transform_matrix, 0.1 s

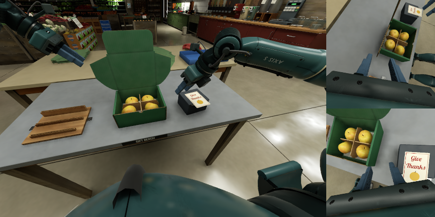R 467 -183 163, 38 32 -86, 45 -88 -13, 44. L 624 209 256, 11 -61 -78, -98 -18 1, 44. Base. Head -13 43. Camera 110 -18 416, 71 -16 -69, -22 -98 0
right matrix: 0.804 0.455 0.384 0.467 0.344 -0.881 0.324 -0.183 0.486 -0.128 -0.865 0.163; gripper: 0.044
left matrix: 0.143 -0.984 0.105 0.624 -0.770 -0.178 -0.613 0.209 0.622 0.007 -0.783 0.256; gripper: 0.044
base: 0.000 0.000 0.000
head: -0.223 0.755

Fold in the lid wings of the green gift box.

right matrix: 0.722 0.589 0.364 0.484 0.459 -0.801 0.386 -0.198 0.518 -0.111 -0.848 0.172
left matrix: 0.145 -0.984 0.108 0.624 -0.770 -0.180 -0.613 0.209 0.622 0.006 -0.783 0.256
